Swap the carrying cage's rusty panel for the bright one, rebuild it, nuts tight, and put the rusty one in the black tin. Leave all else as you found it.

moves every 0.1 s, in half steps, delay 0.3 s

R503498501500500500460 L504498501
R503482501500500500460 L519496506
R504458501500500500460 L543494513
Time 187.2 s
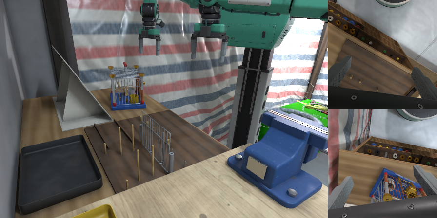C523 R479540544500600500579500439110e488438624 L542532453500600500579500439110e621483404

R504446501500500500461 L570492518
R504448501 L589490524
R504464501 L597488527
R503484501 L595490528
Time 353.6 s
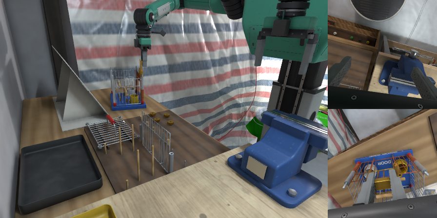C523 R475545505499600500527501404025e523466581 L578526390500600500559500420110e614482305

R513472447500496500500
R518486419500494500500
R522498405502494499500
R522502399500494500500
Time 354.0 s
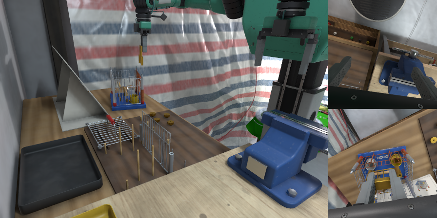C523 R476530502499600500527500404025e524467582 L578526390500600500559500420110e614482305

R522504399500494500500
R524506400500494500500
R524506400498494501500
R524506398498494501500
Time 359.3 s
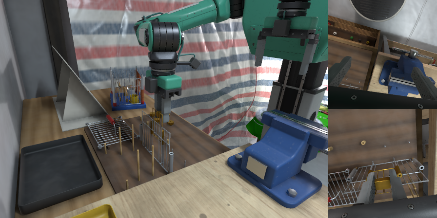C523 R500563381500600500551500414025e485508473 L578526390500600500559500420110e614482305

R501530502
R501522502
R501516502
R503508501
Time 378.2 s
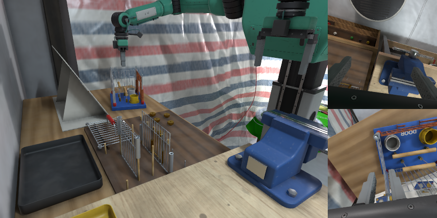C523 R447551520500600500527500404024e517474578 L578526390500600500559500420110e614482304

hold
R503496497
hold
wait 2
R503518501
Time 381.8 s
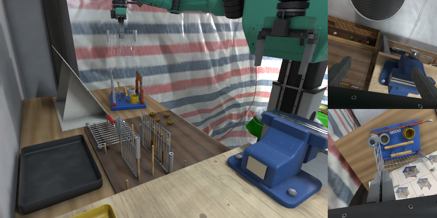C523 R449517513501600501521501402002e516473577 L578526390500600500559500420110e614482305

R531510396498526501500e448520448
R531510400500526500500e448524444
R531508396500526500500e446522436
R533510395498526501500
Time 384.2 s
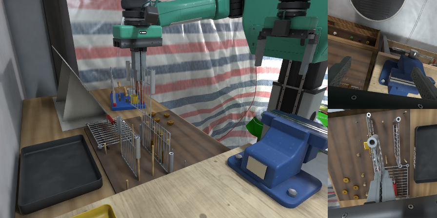C523 R485533378500600500416500445002e482494472 L578526390500600500559500420110e614482305

R501582502
R499576503
R501556502
R503528501
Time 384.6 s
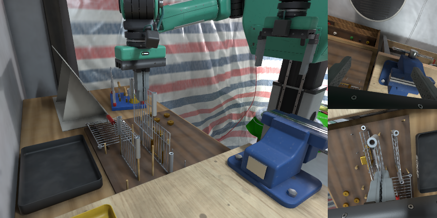C523 R487546372501600500414501449002e485499465 L578526390500600500559500420110e614482305

hold
R501498504
hold
hold
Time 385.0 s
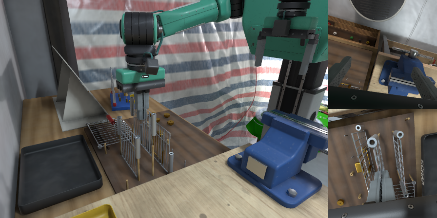C523 R486556372500600500414500449002e486505466 L578526390500600500559500420110e614482305

hold
hold
R501498504
hold
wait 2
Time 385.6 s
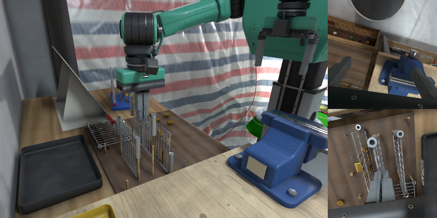C523 R486557372500600500414500449002e486505466 L578526390500600500559500420110e614482305

hold
R501504502
R501508502
R501508502
R500508500
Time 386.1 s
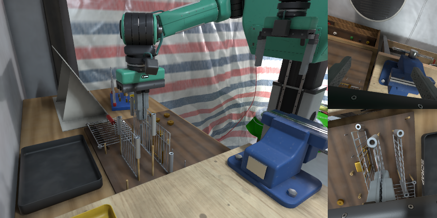C523 R486557373500600500414500449002e486505466 L578526390500600500559500420110e614482305

R501508502
R501508502499502503500
R501508502
R501508502500500500500
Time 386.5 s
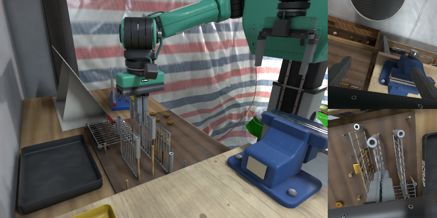C523 R486559373501600500414501449002e487506466 L578526390500600500559500420110e614482305

R501508502
R501508502
R501508502
R501508502
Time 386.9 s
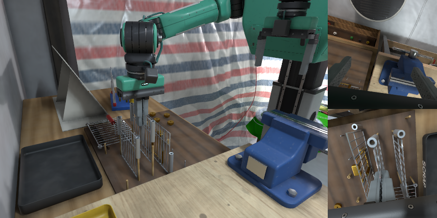C523 R486561373500600500414500449002e487507466 L578526390500600500559500420110e614482305

R503508501
R503508501
R501508502
R501508502
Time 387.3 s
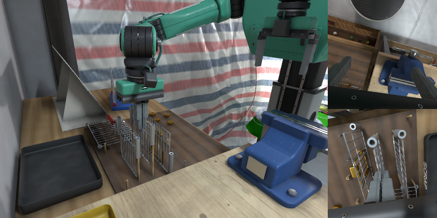C523 R486564373500600500414500449002e487508466 L578526390500600500559500420110e614482305

R501508504
R501508504
R501508502
R501508502
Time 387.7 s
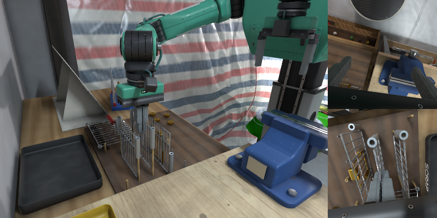C523 R486566372500600500414500449002e488509466 L578526390500600500559500420110e614482305

R501508502
R501508502
R501508502
R501506502
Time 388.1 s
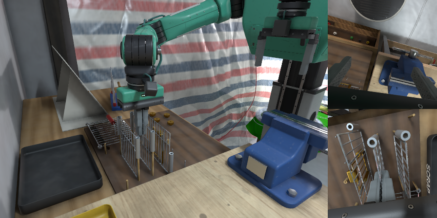C523 R486568372500600500414500449002e488510466 L578526390500600500559500420110e614482305

hold
hold
hold
R501498502
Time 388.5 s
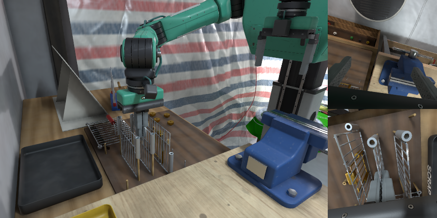C523 R486570372500600500414500449002e488510466 L578526390500600500559500420110e614482305

hold
hold
hold
R501498502500500500518
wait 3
R503498501
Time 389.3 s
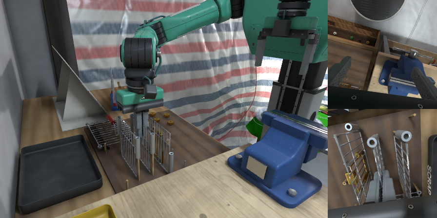C523 R486570372500600500414500449014e488510466 L578526390500600500559500420110e614482305

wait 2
R501470504
R501442504
R502430506
R503434514
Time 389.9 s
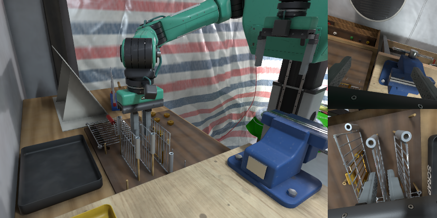C523 R486570372500600500414500449020e488510466 L578526390500600500559500420110e614482305

R496446537501502502500
R493460564500504500504
R489478589500506500500
R488488604500506500500
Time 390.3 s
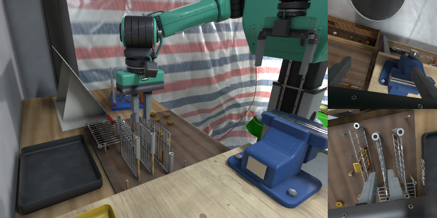C523 R486557374500600500414500449020e486504467 L578526390500600500559500420110e614482305

R489492608501506497500
R488494610501506497500
R488494610502506499500
R487494608502506499500
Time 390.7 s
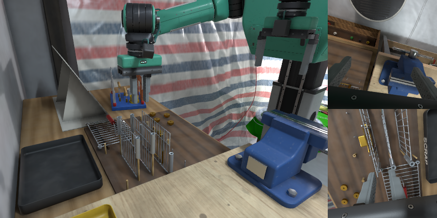C523 R483551391499600499412499453024e481502485 L578526390500600501559501420110e614482305

R487494608502506499500
R488492610502506499500
R489492608502506499500
R489494608500508500500
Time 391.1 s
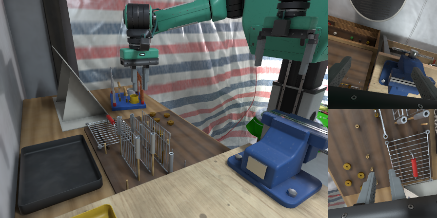C523 R480549415500600500410499457024e481501508 L578526390500600500559500420110e614482305

R487494608500508500500
R487492608501506497500
R488492606501506497500
R488492606502506499500
